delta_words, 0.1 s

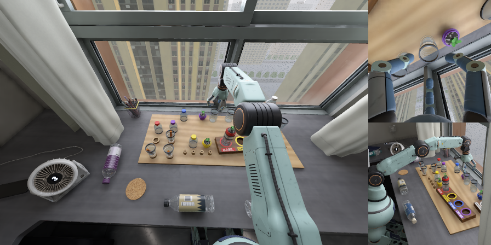R 218 534 634, 0 99 12, -47 -11 87, 71, tips 0 -44 146, 38 22 147, -37 22 147. Base. Camera 691, 0 74 67, 100 0 0

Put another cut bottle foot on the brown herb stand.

R right 0 open 1t500500500i501500500m499501500 B500469500
